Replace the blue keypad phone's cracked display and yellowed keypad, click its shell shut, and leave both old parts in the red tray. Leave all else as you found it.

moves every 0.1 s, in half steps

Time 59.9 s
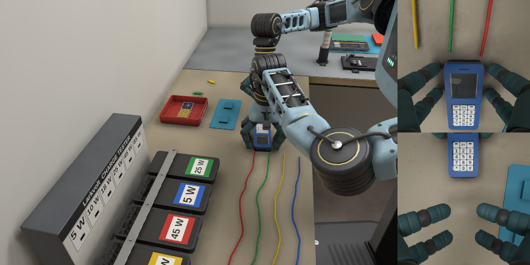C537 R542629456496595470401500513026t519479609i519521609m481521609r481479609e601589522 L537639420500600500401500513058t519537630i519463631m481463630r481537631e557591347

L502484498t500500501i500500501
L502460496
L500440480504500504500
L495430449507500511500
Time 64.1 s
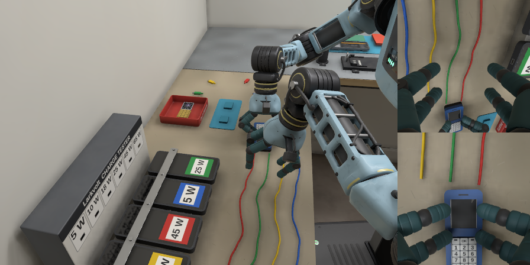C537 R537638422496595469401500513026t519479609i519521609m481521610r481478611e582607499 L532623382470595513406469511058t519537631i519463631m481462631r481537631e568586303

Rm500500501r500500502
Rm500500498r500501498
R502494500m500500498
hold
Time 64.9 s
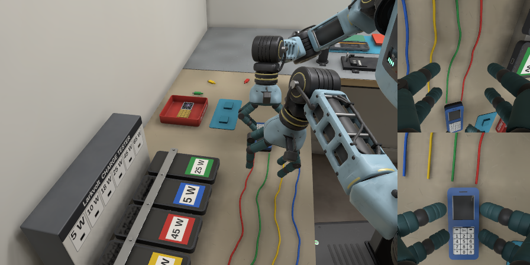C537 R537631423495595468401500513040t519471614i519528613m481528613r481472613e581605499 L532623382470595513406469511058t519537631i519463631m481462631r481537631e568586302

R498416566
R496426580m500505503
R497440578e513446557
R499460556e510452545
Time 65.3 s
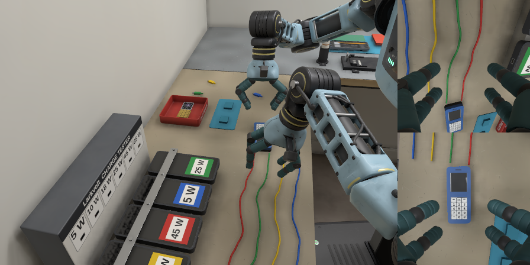C537 R536619435495595468401499513053t519465618i519535618m481535618r481465617e582599506 L532623382470595514406469511058t519537631i519463631m481462631r481537631e568586302

R499478530
hold
hold
hold
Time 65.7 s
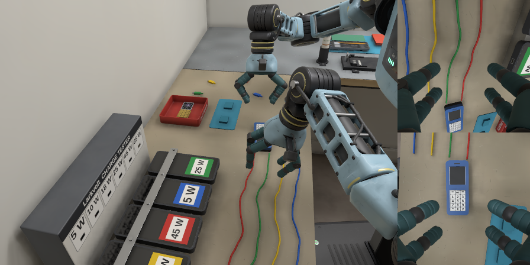C537 R536618438496595468401500513054t519465618i519535618m481535618r481465618e583596509 L532623382470595513406469511058t519537631i519463631m481462631r481537631e568586302

hold
hold
hold
hold
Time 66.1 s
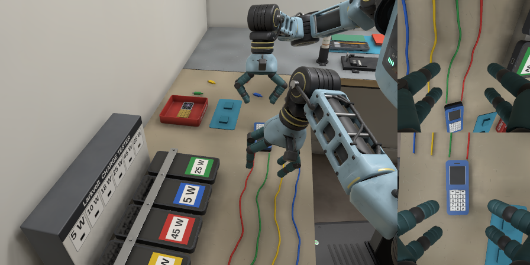C537 R536618438496595468401500513054t519465618i519535618m481535618r481465618e583595509 L532623382470595513406469511058t519537631i519463631m481462631r481537631e568586302

hold
hold
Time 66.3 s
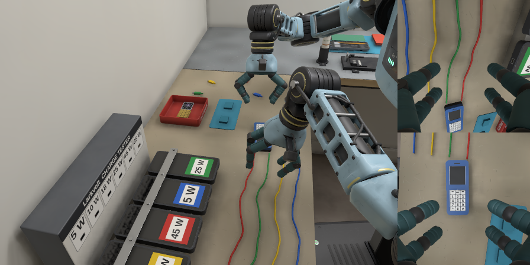C537 R536618438496595469401500513054t519465618i519535618m481535618r481465618e583595509 L532623382470595513406469511058t519537631i519463631m481462631r481537631e568586302

R502498500
done
